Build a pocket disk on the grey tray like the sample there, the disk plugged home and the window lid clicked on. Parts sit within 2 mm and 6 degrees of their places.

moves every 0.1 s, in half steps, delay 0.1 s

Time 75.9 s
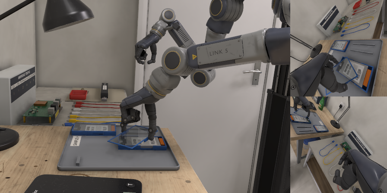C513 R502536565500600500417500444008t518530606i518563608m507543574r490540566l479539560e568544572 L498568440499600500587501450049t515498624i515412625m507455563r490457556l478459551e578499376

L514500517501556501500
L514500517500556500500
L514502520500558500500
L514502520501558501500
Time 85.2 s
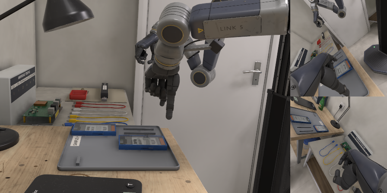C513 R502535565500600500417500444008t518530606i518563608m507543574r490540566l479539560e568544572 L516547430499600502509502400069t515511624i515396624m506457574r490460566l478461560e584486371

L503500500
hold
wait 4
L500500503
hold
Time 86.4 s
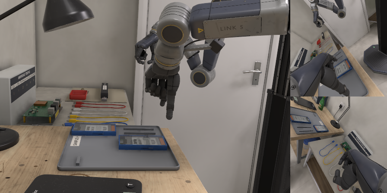C513 R502536565500600500417500444008t518530606i518563608m507543574r490540566l479539560e568544572 L516547430500600502509502400069t515511624i515396624m506457574r490460566l478461560e584486371

hold
hold
hold
hold
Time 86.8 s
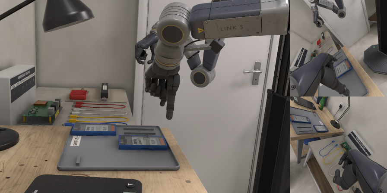C513 R502536565500600500417500444008t518530606i518563608m507543574r490540566l479539560e568544572 L516547430500600502509502400069t515511624i515396624m506457574r490460566l478461560e584486371

done
